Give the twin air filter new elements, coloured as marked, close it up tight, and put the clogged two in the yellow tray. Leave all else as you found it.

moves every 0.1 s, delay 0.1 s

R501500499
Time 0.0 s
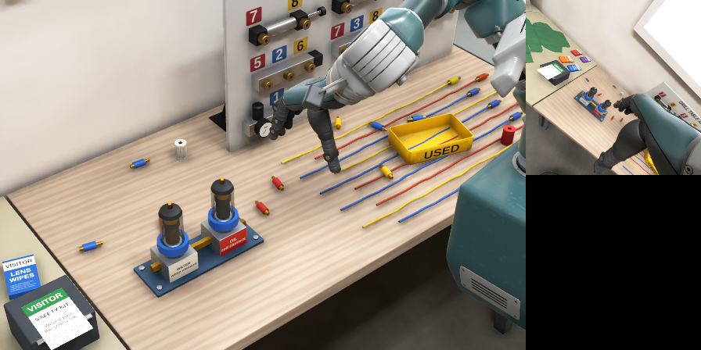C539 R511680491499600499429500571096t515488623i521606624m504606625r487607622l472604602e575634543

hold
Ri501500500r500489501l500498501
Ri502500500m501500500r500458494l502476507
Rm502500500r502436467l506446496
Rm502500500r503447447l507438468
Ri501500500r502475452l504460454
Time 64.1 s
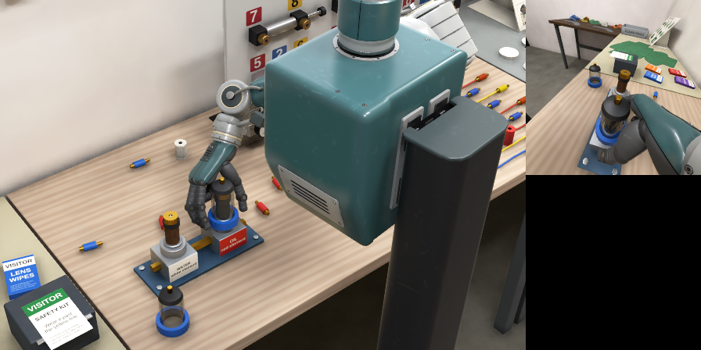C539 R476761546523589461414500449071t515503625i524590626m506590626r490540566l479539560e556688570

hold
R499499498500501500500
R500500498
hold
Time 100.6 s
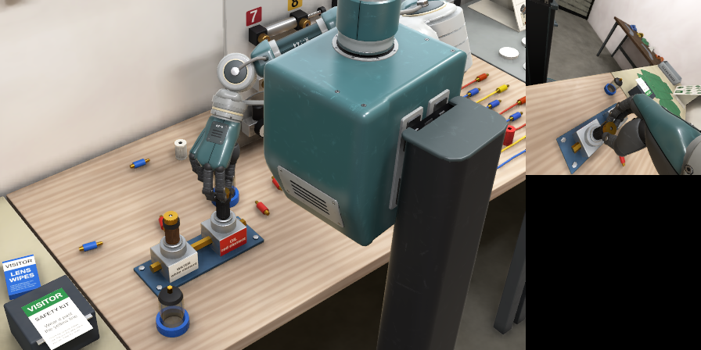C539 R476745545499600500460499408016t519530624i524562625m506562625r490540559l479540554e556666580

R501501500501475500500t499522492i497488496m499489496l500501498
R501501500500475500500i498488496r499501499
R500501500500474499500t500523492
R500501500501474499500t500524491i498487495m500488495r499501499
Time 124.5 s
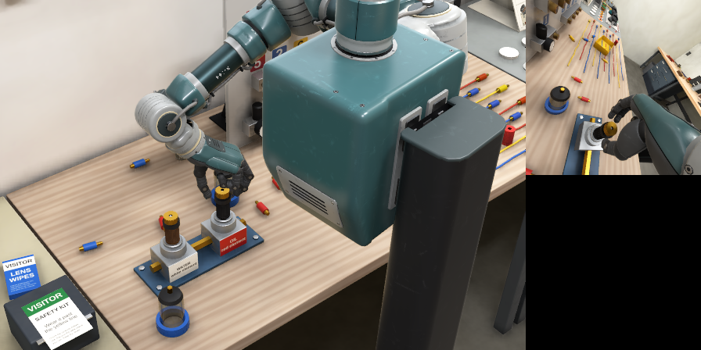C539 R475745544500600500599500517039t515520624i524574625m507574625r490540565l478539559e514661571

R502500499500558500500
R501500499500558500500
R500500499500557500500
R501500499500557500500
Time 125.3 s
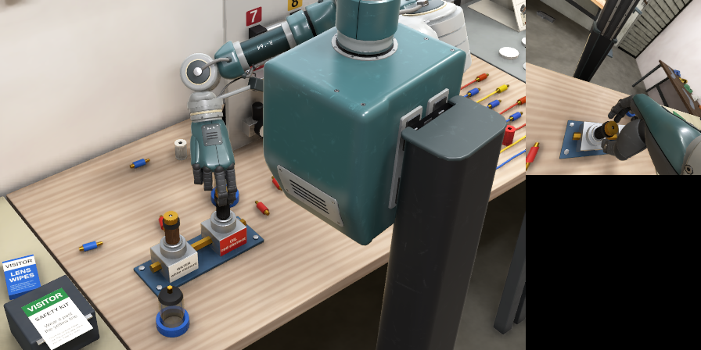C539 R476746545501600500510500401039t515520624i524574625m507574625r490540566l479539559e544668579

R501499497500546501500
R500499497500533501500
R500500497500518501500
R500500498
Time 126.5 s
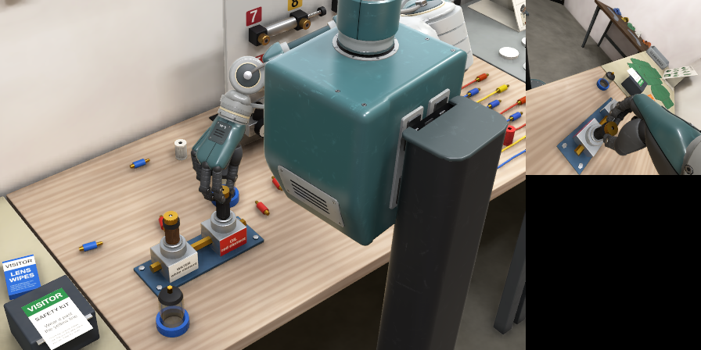C539 R476746545500600500444500417021t515529625i524565626m507566626r490540566l479539559e562667579

R499500499500461500500t504536483i497482493m499481491
R499499499500449500500m499481491r500500497
R499499499500443500500t503534483m499480490r500500497l501501498
R499499498500442500500t503536481i497483493m499479489l501501498
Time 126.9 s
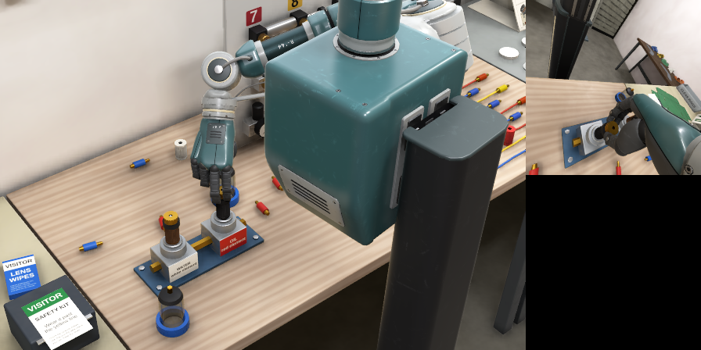C539 R476746545499600500499500400016t516533623i524562624m506566625r490540563l479539557e550669579

R499499498501442500500t503535482m500479490r500500497l501501498
R499499497501441500500t503533484i497484494m500480491r500500497l500500498e450493490
R499499497501441499500
R499499497501441499500t502532484i498485494m499481491r500501497l500500498
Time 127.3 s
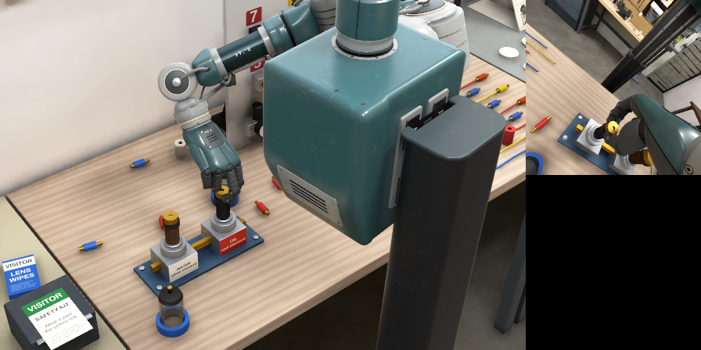C539 R476746545499600499572500431016t516533623i524563624m507566625r490540560l479540554e531668576

R500499497501442500500t502530485l500501498
R500499497500442500500t501529486i498486495m499482491
R501499497500442500500t501529487m498482492r500501499
R501499497501441500500i497488496l500501499
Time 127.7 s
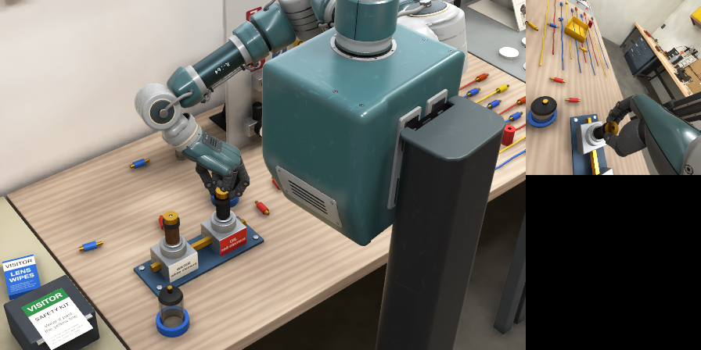C539 R475746545500600499600500505017t516532623i525562624m507566625r490541557l478541552e517665572

R501499497501441500500r499501499
R501499497500441500500
R502498497500442500500e495475503
R502498498500442501500i497487495r500502499
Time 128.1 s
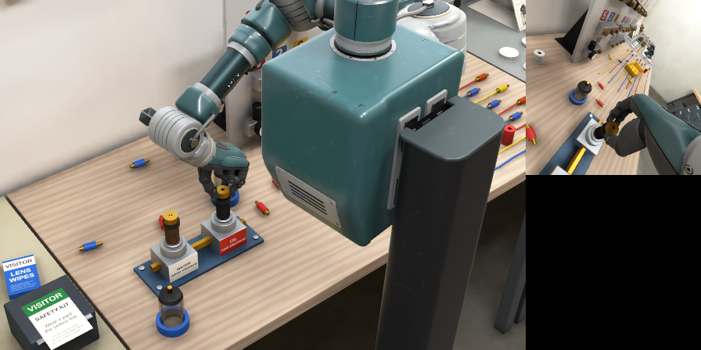C539 R475746544501600499564500577016t516532623i524562624m505565625r490542556l478542551e511659570

R502497498500442500500
R503496499500443500500e514479510
R503496499499453500500e523488513
R503497499499465500500e521491511
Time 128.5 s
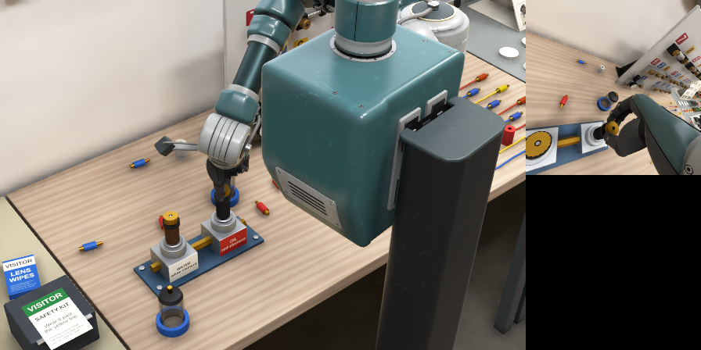C539 R475745544501600500489500599016t516532623i523563624m505564625r490543556l478542551e513649573

R502498499500481501500
R502499499
R502499499500499500500t498530487i499486495m501485493
hold
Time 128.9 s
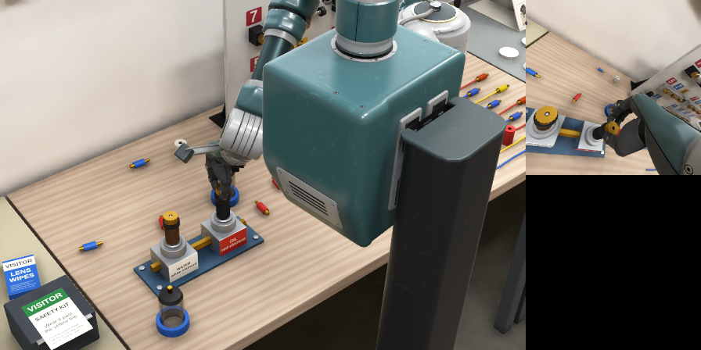C539 R475744544500600500466500594016t517532623i523563624m505564625r490543556l478542551e518646576

hold
hold
Rt500529488i497488496
hold
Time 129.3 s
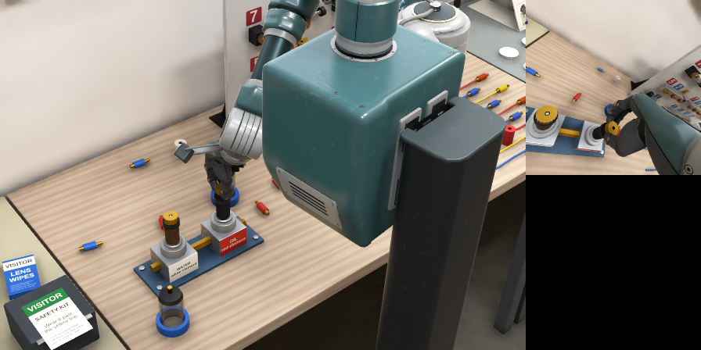C539 R476744544501600500466500594016t515532623i525562624m507565625r490543556l478542551e518646576

R502499499t500525490i497491497m498487494
R502493499t499520492i498493497m498490495
R502487496500502500500t498516494i499494498m499491496
R507486482500507501500t499513495i499495498m500492496
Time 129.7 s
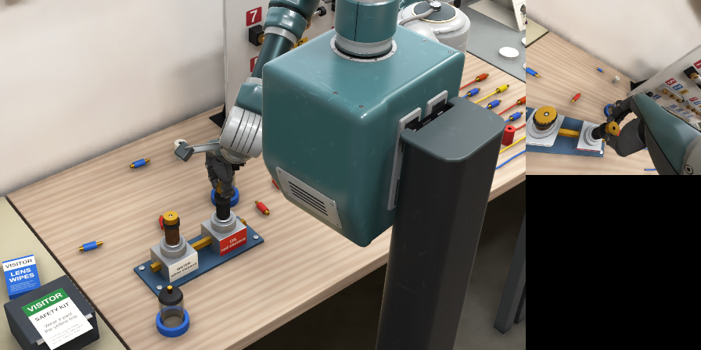C539 R476742544501600500466500594017t513532623i523562624m506566625r490543556l478542551e518646576

R512493465500513501500t500505499i500499500m501494498
R516511453500519500500m500493497
R517528451500523500500t501507499
R515542458500525500500t501511497i499496499m499491497
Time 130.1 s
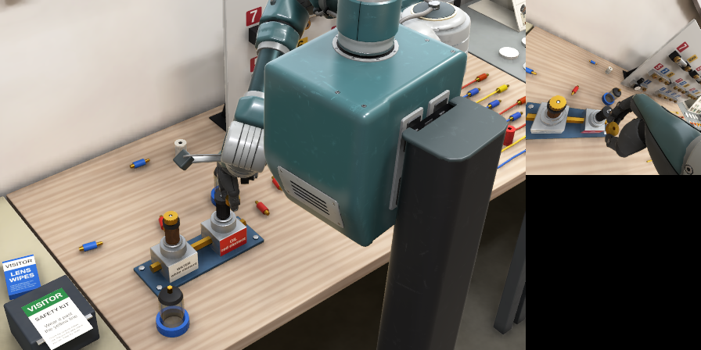C539 R481743530500600500486500599019t512530624i524563625m507566625r490543556l478542551e512652572

R512546468500524500500t502512497
R509545479500520500500
R506541486500516500500
R503534492500511500500
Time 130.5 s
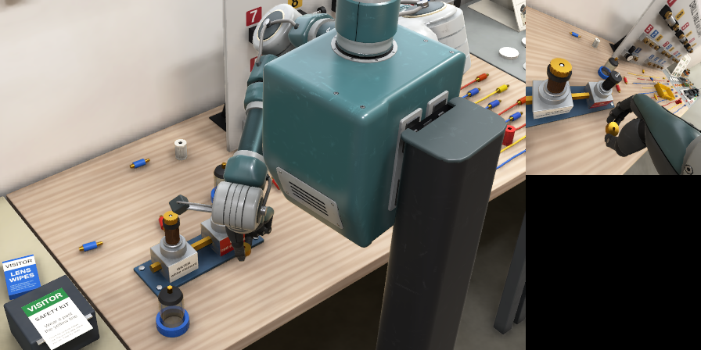C539 R486761519500600500518500598018t513531624i523562625m506565625r490543556l478542551e507675561

R501527496500507500500
R500518498500504500500
R500512499t501509498i500497500m500493498
Rt501507498i500499500m500494498
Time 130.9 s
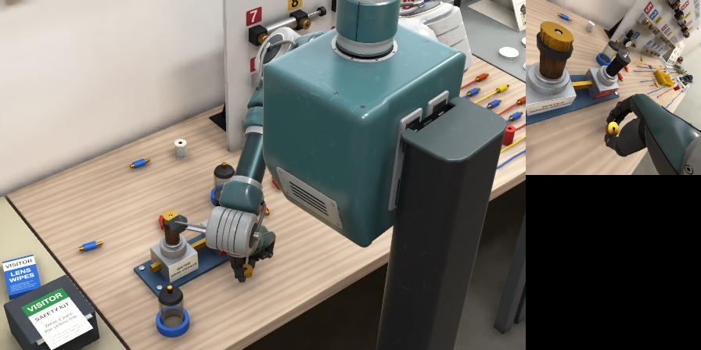C539 R486772517500600500527500596018t514531624i523562625m506565625r490543556l478542551e507684556

hold
hold
R500504499
R500509499
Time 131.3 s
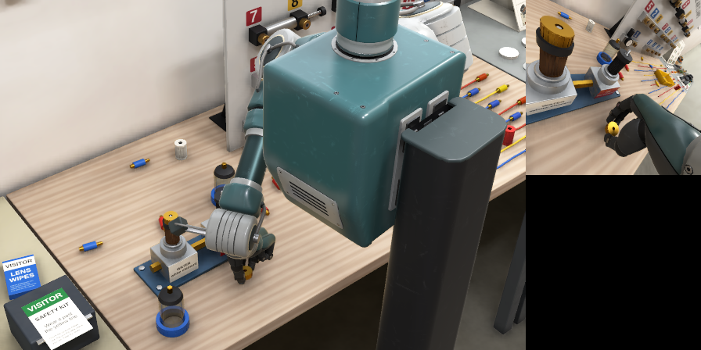C539 R486773518500600500527500596019t514530624i524563625m506565625r490543556l478542551e508684556

R500512498
R500511499
R500508499
R500505499
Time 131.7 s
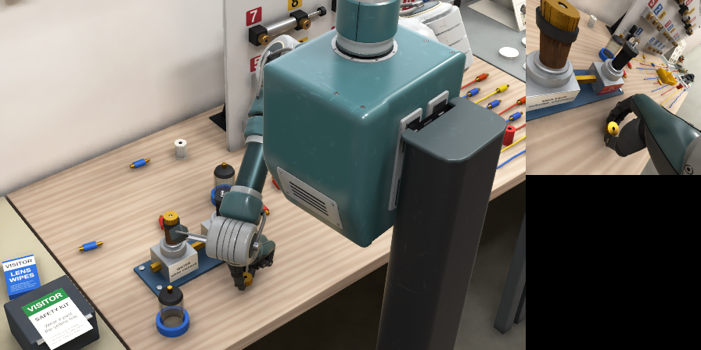C539 R486777518500600500527500596019t514530624i524563625m506565625r490543556l478542551e508686554

hold
R500504498t500509498i499497499
Rt501510498i499496499m500493498
Rt501511498
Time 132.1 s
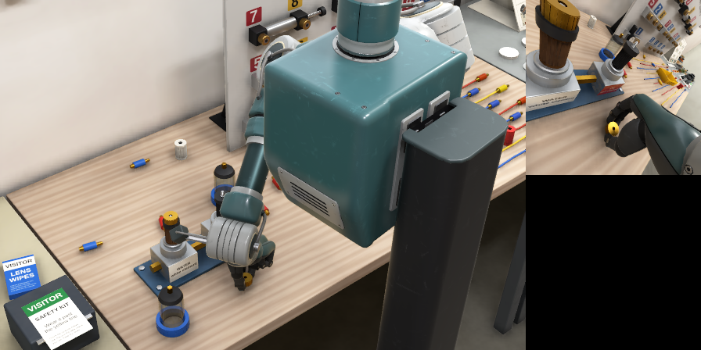C539 R486777518500600500527500596019t514530624i523563625m506565625r490543556l478542551e508686554

Rt501508498i500497499m500495498
R500502499t500502499i500499499m500498499
R500501499t500499500i500501500m500501500
Rt500498500i500502500
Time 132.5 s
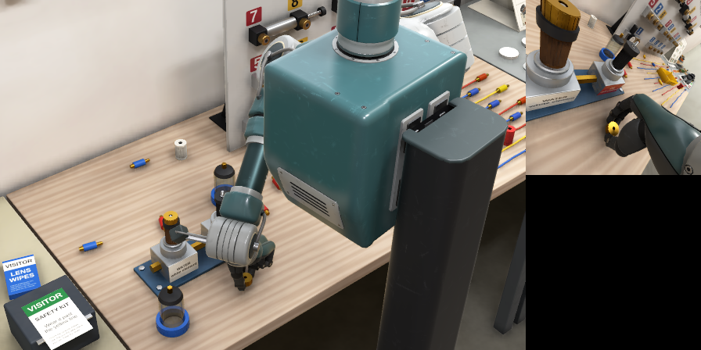C539 R486777518500600500527500596019t514530623i524563624m506566625r490543556l478542551e508686554

R501500498t500498500i500502500m500502500
Rt500497500i500503500m500503500
Rt500493500i500506500m500506500r500499501l500499501
R500495498t501485501i500512501m500513500r500499502l500500503
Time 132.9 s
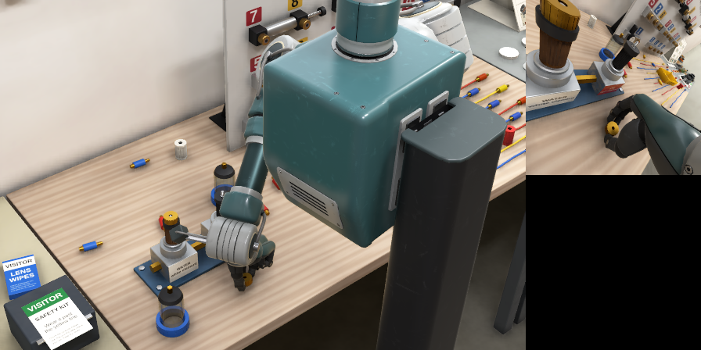C539 R486777518500600500527500596023t514528623i524566624m506568625r490543556l478542551e508686554

R500487499500499500500t501477501i500518501m500520500r500498506l500499504
R499472501500497500500t501483500i500515500m500514500r500499504l501498506
R498457503500494500500t501492500i500509500m500506500r500498506
R496445508500489500500r500499505l500499502
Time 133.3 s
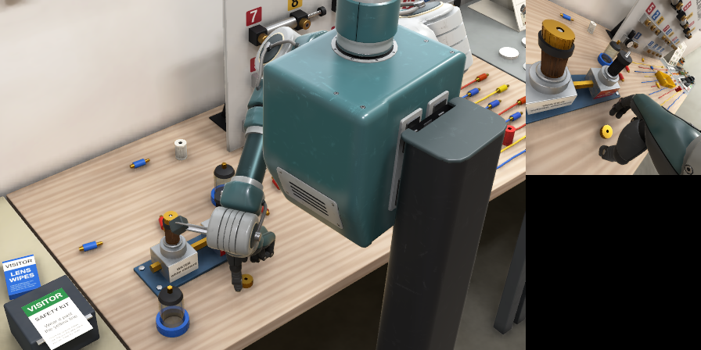C539 R486769518500600499524500597062t515508624i524583625m506586625r490541561l478540556e507683556

R495440514500486500500t500501500l500500502
R492441522501484500500t500501500
R489446528501484500500r500500501
R487457533500485499500r500500501
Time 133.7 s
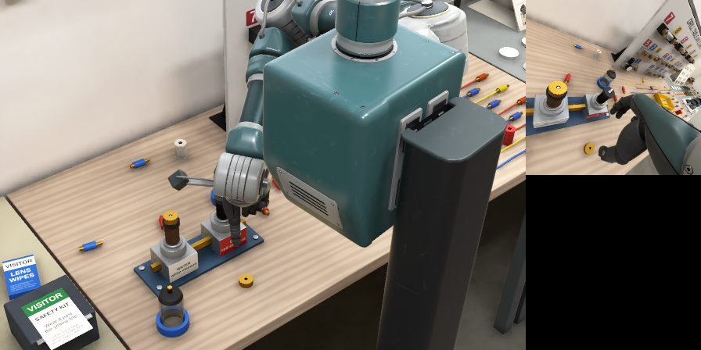C539 R483746525500600500505500600062t515508624i524585625m506585625r490540565l478540559e507665566

R486468535500487499500l501499501
R486482535500490500500
R488493531500493500500
R492505521500495500500
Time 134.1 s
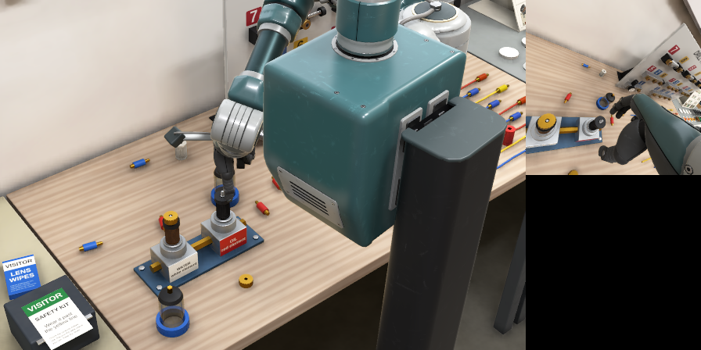C539 R478734540500600499488501599062t515508624i524585625m506585625r490540566l479539560e516647575

R495513510501497500500
R498515502501498500500
R499510499
R500504499
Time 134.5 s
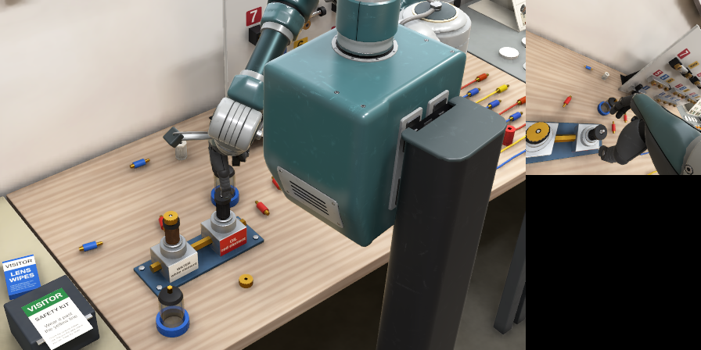C539 R476739544501600500483500599062t515508624i524585625m506585625r490540566l479539560e519646576

hold
hold
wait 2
R500506498t500506500i500494500m500495500
R500513498t500512500i500489500m500489500
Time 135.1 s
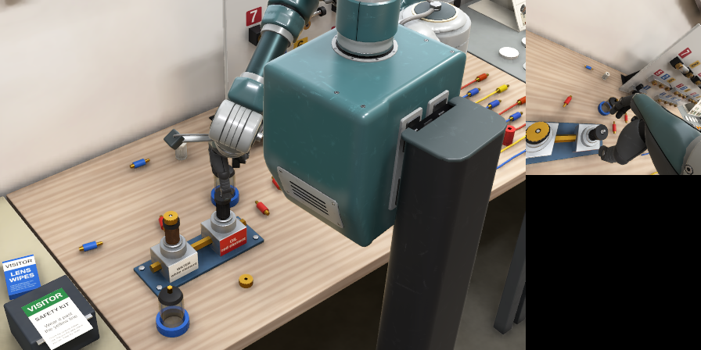C539 R476740544501600500483500599062t515508624i524585625m506585625r490540566l479539560e519647576

R501519497t500512500i500488500m500488500
R500520498t500511500i500488500m500488500
R500517498t500510500i500488500m500488500
R500511499t500509500i500495500m500495500
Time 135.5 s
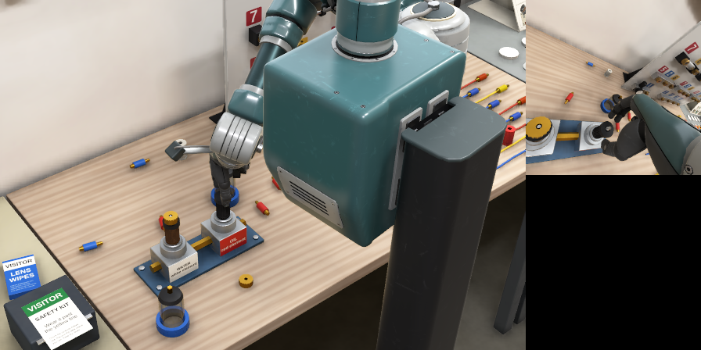C539 R476746544501600500483500599038t515520624i524573625m506573625r490540566l479539560e517652575

R500505498t500502500i500495500m500495500
Ri500498500m500499500
R500502499500501500500t500503499i499495499m500497499r500500499l500500499
Rt501508498i499494498m500496498r500500497l500500497
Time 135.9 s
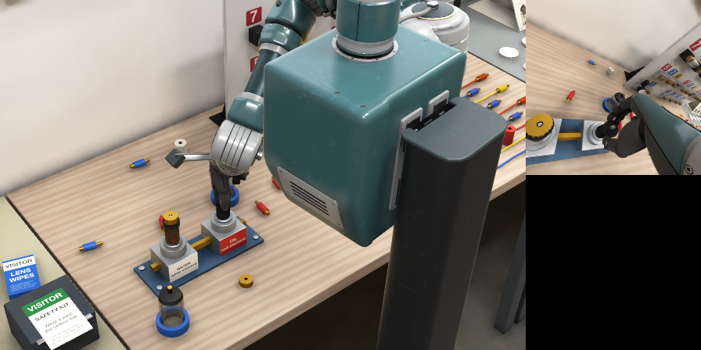C539 R476749544500600500483500599027t515525624i524567626m506567625r490540566l479539560e517654574

R501501498t501510497i499494498m500496498l501500497
Rt501511498i499494499m500495499r500500497
Rr500500497l501501497
hold
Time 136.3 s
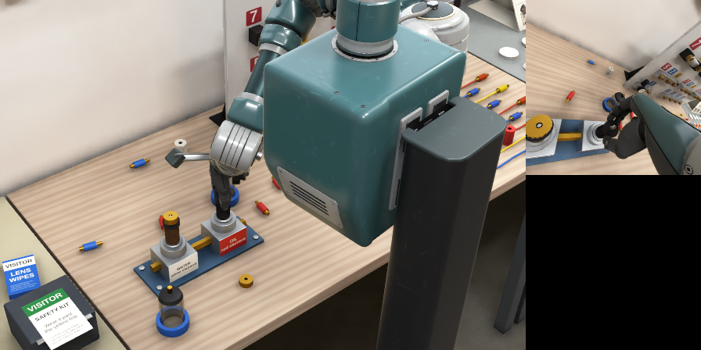C539 R476749544500600500484500599024t515526624i524566625m506565624r490540563l479539557e517654574

Ri499493498r500500497
Rr500500497l500500498
hold
Rr500501497l500500498
R501500498
